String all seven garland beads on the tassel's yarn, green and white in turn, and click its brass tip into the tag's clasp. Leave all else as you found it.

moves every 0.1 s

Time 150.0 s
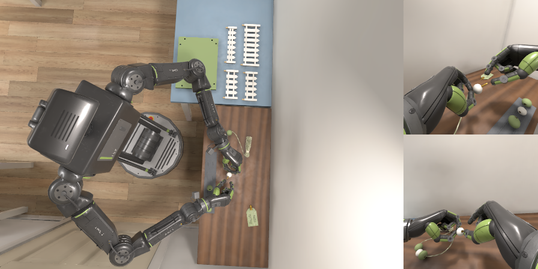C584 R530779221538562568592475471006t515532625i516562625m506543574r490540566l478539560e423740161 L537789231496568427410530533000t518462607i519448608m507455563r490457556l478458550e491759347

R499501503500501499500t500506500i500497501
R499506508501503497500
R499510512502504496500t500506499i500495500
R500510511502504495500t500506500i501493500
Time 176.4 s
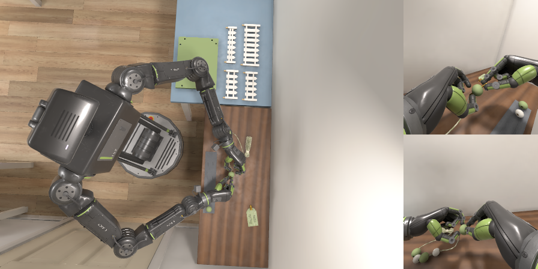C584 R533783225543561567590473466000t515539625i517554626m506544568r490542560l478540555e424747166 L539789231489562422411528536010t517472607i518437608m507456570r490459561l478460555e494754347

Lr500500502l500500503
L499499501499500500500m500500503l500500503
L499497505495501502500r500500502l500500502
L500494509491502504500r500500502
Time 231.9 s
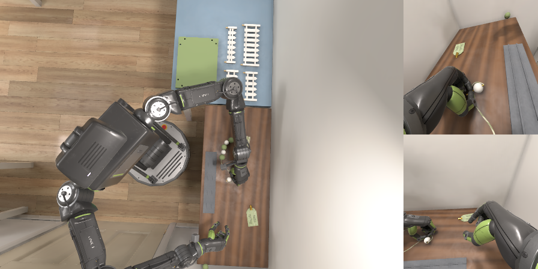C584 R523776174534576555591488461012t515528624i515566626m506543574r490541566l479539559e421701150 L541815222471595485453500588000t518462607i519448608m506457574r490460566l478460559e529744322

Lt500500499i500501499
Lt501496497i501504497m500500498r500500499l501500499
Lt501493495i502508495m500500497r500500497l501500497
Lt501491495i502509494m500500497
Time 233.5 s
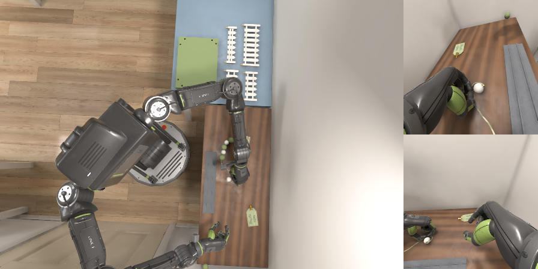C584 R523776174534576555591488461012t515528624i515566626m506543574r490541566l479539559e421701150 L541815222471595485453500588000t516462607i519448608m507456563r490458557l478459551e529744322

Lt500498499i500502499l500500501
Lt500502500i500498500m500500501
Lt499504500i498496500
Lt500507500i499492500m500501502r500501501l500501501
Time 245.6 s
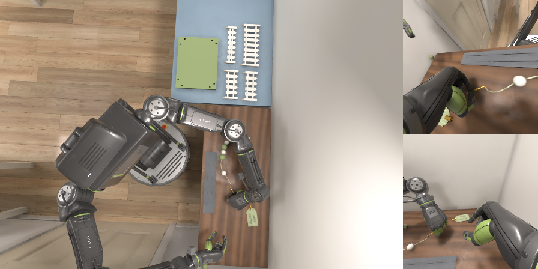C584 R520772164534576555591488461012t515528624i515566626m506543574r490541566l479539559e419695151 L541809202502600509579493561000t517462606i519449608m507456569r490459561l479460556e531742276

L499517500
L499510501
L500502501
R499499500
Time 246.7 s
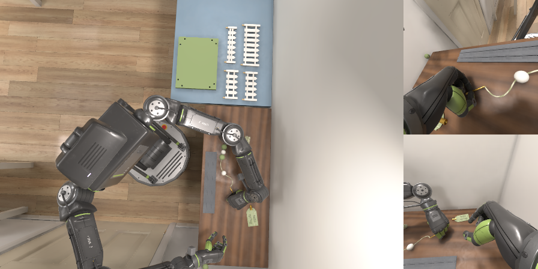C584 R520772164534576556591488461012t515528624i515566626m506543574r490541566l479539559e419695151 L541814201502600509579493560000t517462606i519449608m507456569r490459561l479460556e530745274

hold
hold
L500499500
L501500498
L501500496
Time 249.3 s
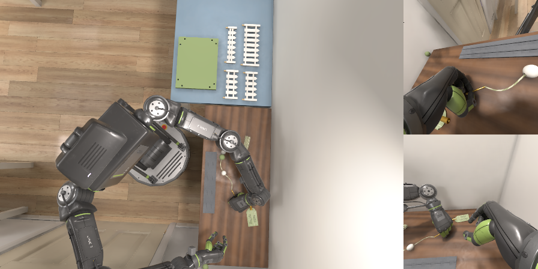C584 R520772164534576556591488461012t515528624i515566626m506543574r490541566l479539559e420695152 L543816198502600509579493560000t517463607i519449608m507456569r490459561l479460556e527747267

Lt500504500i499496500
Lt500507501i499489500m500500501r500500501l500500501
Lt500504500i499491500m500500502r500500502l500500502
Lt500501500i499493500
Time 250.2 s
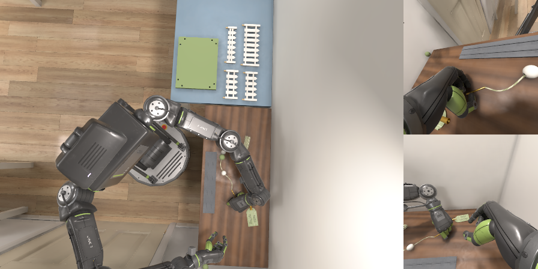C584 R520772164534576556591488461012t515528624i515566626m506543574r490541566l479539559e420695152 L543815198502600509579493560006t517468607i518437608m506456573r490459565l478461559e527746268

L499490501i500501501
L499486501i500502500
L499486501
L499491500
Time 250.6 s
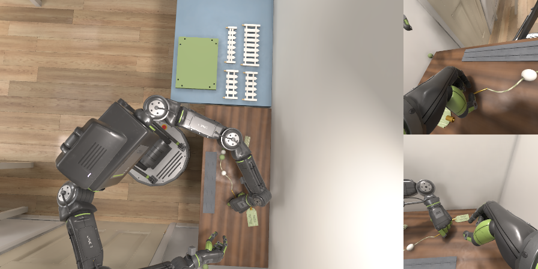C584 R520772164534576556591488461012t515528624i515566626m506543574r490541566l479539559e420695152 L543810198502600509579493560005t517468607i518438608m506456574r490460566l479461559e528744269

hold
hold
hold
hold
L499489501500497500500
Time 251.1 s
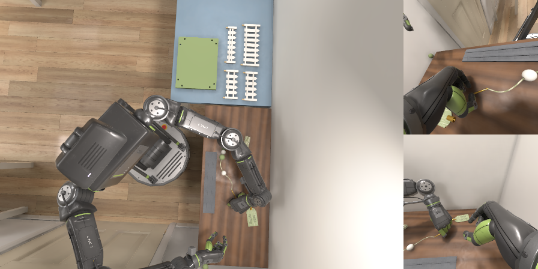C584 R520772164534576556591488461012t515528624i515566626m506543574r490541566l479539559e420695152 L543810198502600509579493561005t517468607i518438608m506456574r490460566l479461559e528744269

L499482501500493501500
L499485502500488501500
L498493502500484501500
L499497502500482501500
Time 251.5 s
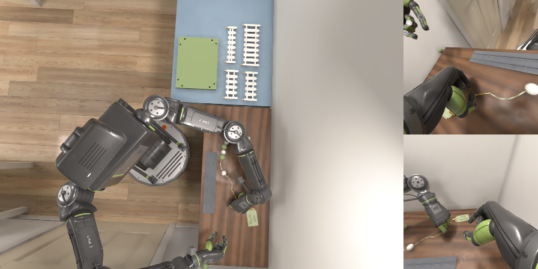C584 R520772164534576556591488461012t515528624i515566626m506543574r490541566l479539559e420695152 L543805198498600509565494575005t517468607i518438608m506456574r490460566l479461559e531742276

L499498502500482501500e505496516
L499498502500482500500
L499498502500482500500
L498498502499482501500
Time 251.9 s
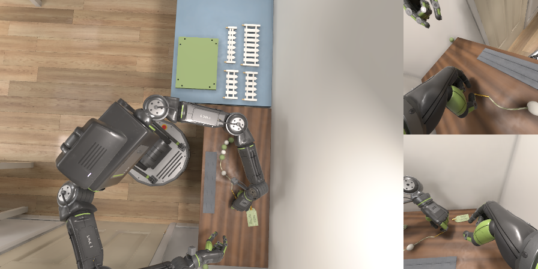C584 R520772164534576556591488461012t515528624i515566626m506543574r490541566l479539559e420695152 L543805199495599509542494590005t517468607i518438608m506456574r490460566l479461559e533740284

L498498502499482501500
L498498502500482501500
L499498502500482501500
L499498502500482501500e502491510
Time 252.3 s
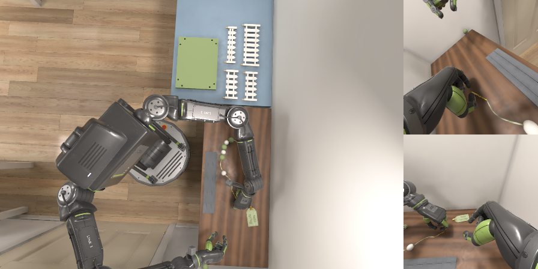C584 R520772164534576555591488461012t515528624i515566626m506543574r490541566l479539559e420695152 L542804200491599507516495599005t517468607i518438608m506456574r490460566l479461559e535738291

L498497501499482500500
L498497502499481500500
L498498502500481501500
L498498502500482501500
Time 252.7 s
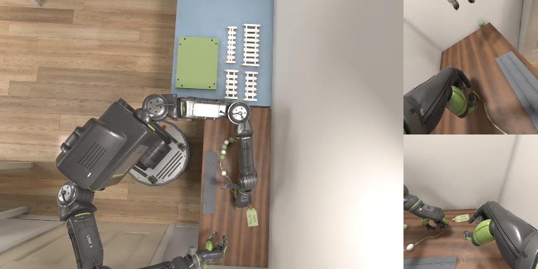C584 R520772164534576555591488461012t515528624i515566626m506543574r490541566l479539559e420695152 L542804200488599503488496599005t517468607i518438608m506456574r490460566l479461559e535734295

L498498501499482501500
L498498502499482501500
L498498502499482501500e500492503
L498497502499481500500
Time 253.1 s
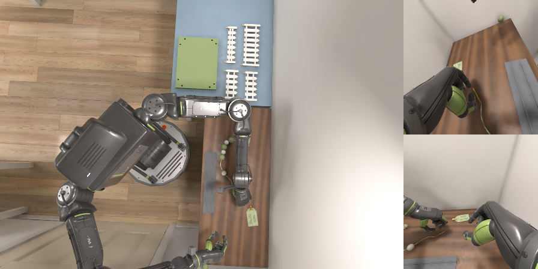C584 R520771165534576556591488461012t515528624i515566626m506543574r490541566l479539559e420695151 L542803201487599498461497592005t517468607i518438608m506456574r490460566l479461559e536731297

L498497501499481500500
L498499502500482501500
L498497502499482501500
L498498502499481500500
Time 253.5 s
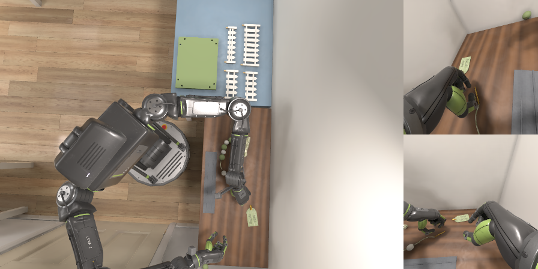C584 R520772164534576555591488461012t515528624i515566626m506543574r490541566l479539559e420695151 L541803201487599493437497578005t517468607i518438608m506456574r490460566l479461559e536731298

L498498502499481500500
L497498502499482500500e500503493
L497498502499482500500
L498497502499482500500
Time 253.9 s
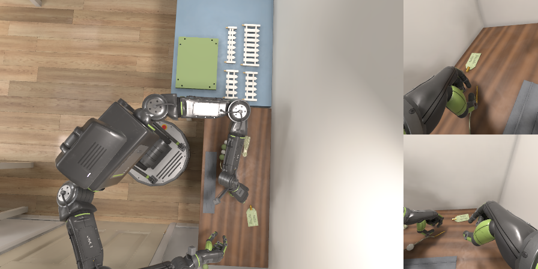C584 R520772164534576556591488461012t515528624i515566626m506543574r490541566l479539559e420695151 L541802202489599488418498557005t517468607i518438608m506456574r490460566l479461559e535733297

L498497502499482500500
L498499502500482500500
L497499502500482500500e499503486
L497499501499482500500
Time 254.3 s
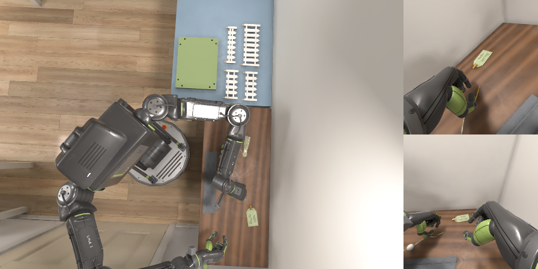C584 R520772164534576556591488461012t515528624i515566626m506543574r490541566l479539559e420695151 L540802203493599485405498532005t517468607i518438608m506456574r490460566l479461559e535735293

L498500502499482499500
L498501502499482499500
L498503502499482499500e498504485
L497504502499482500500
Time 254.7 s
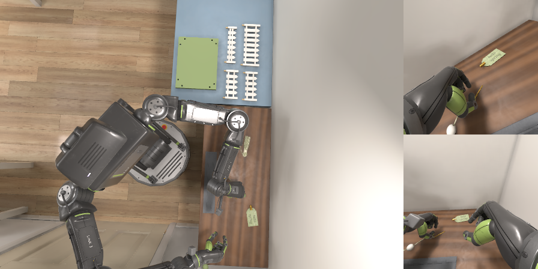C584 R520772164534576555591488461012t515528624i515566626m506543574r490541566l479539559e420695152 L540804203498598481400499505005t517468607i518438608m506456574r490460566l479461559e534737287

L497505502500482500500
L498506502500482499500
L497508501499482499500
L497508501499482499500
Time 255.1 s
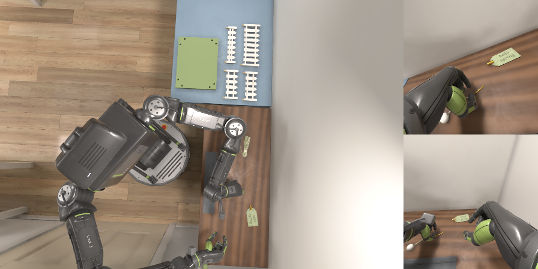C584 R520772164534576555591488461012t515528624i515566626m506543574r490541566l479539559e420695152 L539807204503598481403499477005t517468607i518438608m506456574r490460566l479461559e532741280

L497509502499482499500
L498508502499482499500e494508485
L498508502500484499500
L498504501500491499500
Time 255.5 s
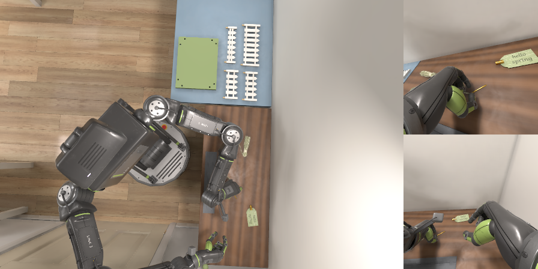C584 R520772164534576556591488461012t515528624i515566626m506543574r490541566l479539559e420695152 L539811204509598482411500454005t517468607i518438608m506456574r490460566l479461559e530746274

hold
hold
L499499501500500500500
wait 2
L500499501
L500501502
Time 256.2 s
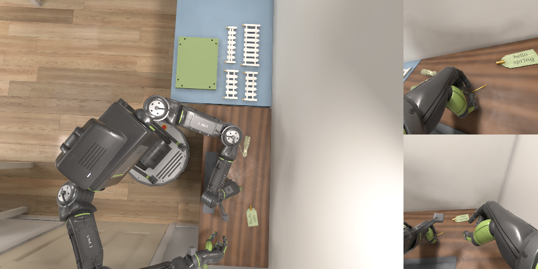C584 R520772164534576556591488461012t515528624i515566626m506543574r490541566l479539559e420695152 L539811204510598481412500453005t517468607i518438608m506456574r490460566l479461559e529746273

L501502503
L501503503
L501503503
L501503504
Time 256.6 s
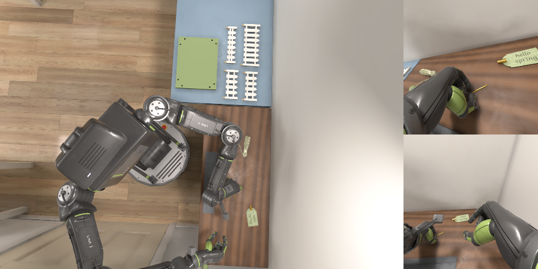C584 R520772164534576556591488461012t515528624i515566626m506543574r490541566l479539559e420695152 L540813206510598482412500453005t517468607i518438608m506456574r490460566l479461559e529747274

L501503503
L500503502
L499504501
L499504501
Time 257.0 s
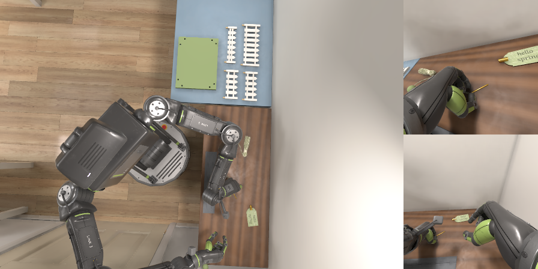C584 R520772164534576556591488461012t515528624i515566626m506543574r490541566l479539559e420695152 L540815206510598481412500453005t517468607i518438608m506456574r490460566l479461559e529748275

L499504500
L499504500
L499503501
L500498501t501501500
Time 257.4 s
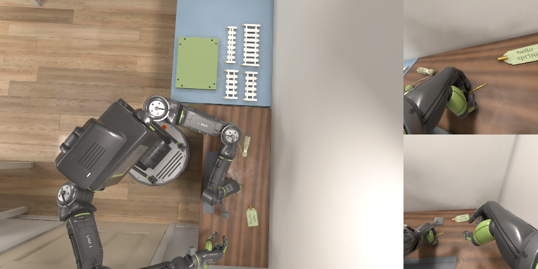C584 R520772164534576555591488461012t515528624i515566626m506543574r490541566l479539559e420695152 L540816206510598481412500453005t517467606i518438608m506456574r490460566l479461559e529749275

L500498501t500499500i500502499
Lt501496498i501505498m500500497r500500497l500500497
Lt500495498i501505498
Li501504499m500500497r500500497
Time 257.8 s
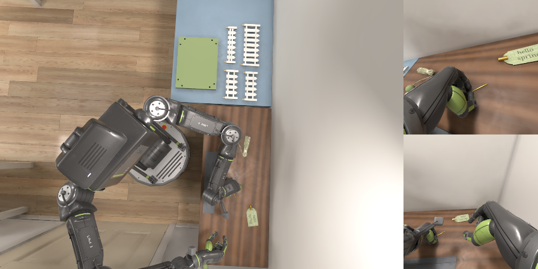C584 R520772164534576556591488461012t515528624i515566626m506543574r490541566l479539559e420695152 L540816206510598482412500453000t518463604i519443606m506456571r490460563l479461557e529749275

Lt500497499m500500497r500500497l501499498
Lt500504502i499496502m500500502r500500502l500500502
Lm500500502r500500502l500500502
hold
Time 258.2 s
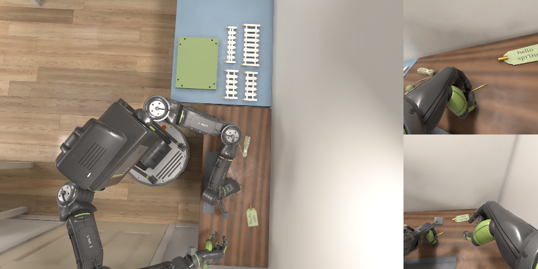C584 R520772164534576556591488461012t515528624i515566626m506543574r490541566l479539559e420695152 L540816206510598481412500453003t518466606i518440608m506456572r490460564l479461558e529749275

L499499501t500497501i501504501m500500503r500500502l500500502
L498499501i501505500
Lt500496500i501505500
Lt500498500i500505500
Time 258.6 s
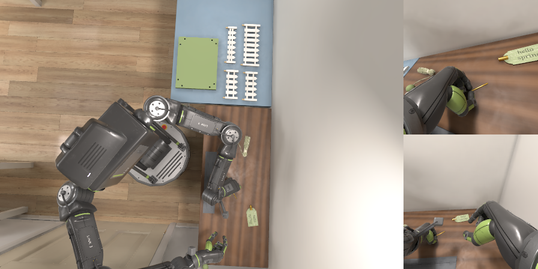C584 R520772164534576556591488461012t515528624i515566626m506543574r490541566l479539559e420695152 L540816206510598481412500453000t518462606i519445608m506456574r490460566l478461560e529749275

L499499501i500505500
Lt500498500
L499500501t500501500i500501500
Lt500497497i501504497m500500499r500499499l501500499
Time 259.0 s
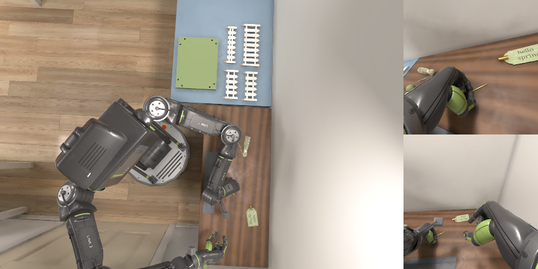C584 R520772164534576556591488461012t515528624i515566626m506543574r490541566l479539559e420695152 L540816206510598481412500453000t518462607i519448608m506456574r490460566l478461560e529749275

Lm500500497r500499498l501500498
Lt500496498i501505497r500500497l500500497
Lt500495498m500500497r500500497
Lm500500497r500500497l500500498
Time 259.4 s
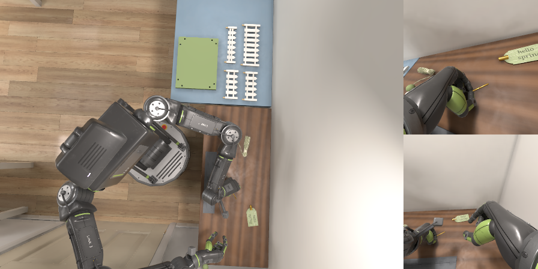C584 R520772164534576556591488461012t515528624i515566626m506543574r490541566l479539559e420695152 L540816206510598481412500453000t518462606i519448608m506456571r490460562l478460557e529749275

Lt501494497i501506497m500500497l501499498
Lt500493497m500500497r500499498l501499498
L499500500i501507496m500500497r500499498l500499498
L499501500t500492496i501508495m500500497r500499498l500500498
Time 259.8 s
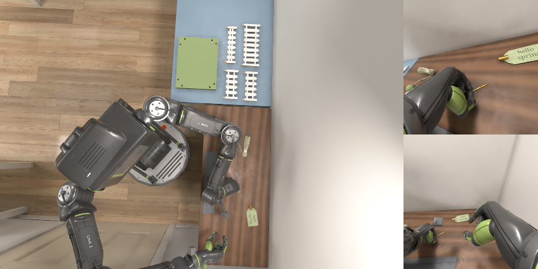C584 R520772164534576556591488461012t515528624i515566626m506543574r490541566l479539559e420695152 L540816206510598481412500453000t518462606i519448608m507456567r490459560l479459554e529749275

hold
L499502501t501491495i502509494m500499498r500499498l500499498
hold
hold
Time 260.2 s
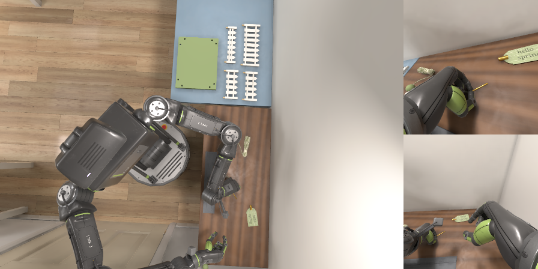C584 R520772164534576555591488461012t515528624i515566626m506543574r490541566l479539559e420695152 L540816206510598481412500453000t518462606i519448608m507455564r490458557l478458552e529749275

Lm500500498r499499498l500500499
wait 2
R499509499493498501500t500492500i500508500 L499498501
R499519498486497502500t500489500i500512500e503512496 L499494501
R500523498484497502500t500490500 L500490500t501492496i502508496
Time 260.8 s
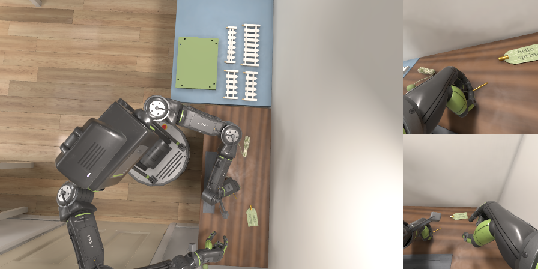C584 R520776163531582548593486465022t515521625i515572626m506543574r490541566l479539559e420697151 L540816207510598482412500453000t518462606i519448608m507455563r490457556l478458551e529749275

R499522496484496502500 L500487500t501495497i501505497
R499520495483496502500 L499482501497503499500t500496498i500504498
R499518495483496501500 L499478503494506497500m500500501
R498517495483497501500 L500478505491509496500
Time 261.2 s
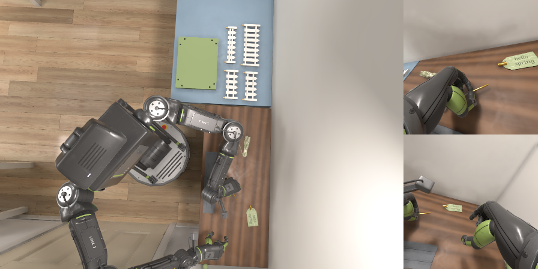C584 R520786160526592528595480475029t515516624i515577626m506543574r490541566l479539559e422703149 L540808207511597477410500457000t518462606i519448608m507455563r490457556l478458551e531746279

R498516493483497502500 L501480508489512496500
R499515492483497502500 L501485511489513496500
R499513492483497502500 L501489512489513495500e505492536
R498512490483497502500 L501491512488512495500
